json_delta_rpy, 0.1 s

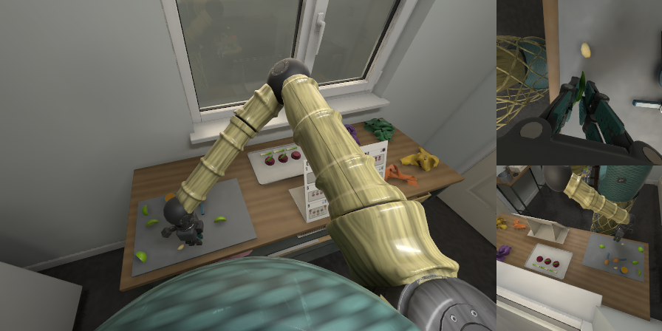R 451 107 71, 0 -1 -100, 98 -20 0, 12. Base. Head -15 48. Camera 127 -21 816, 65 -17 -74, -26 -97 0

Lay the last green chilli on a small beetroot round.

{"arm": {"position": {"x": 6.7, "y": -11.3, "z": 6.4}, "rotation": {"roll": 0.0, "pitch": 0.0, "yaw": -1.5}, "grip": 0.08}}
